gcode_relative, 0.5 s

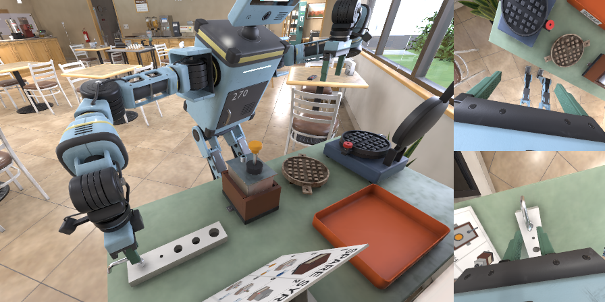R 387 -683 90, 0 4 -100, -97 24 1, 30. L 399 166 358, 0 1 -100, 0 -100 -1, 110. Base. Camera 759 -692 555, -64 54 -54, 66 75 -3

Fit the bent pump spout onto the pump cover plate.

T1 G91 G1 X0.1 Y0.1 Z-28.4
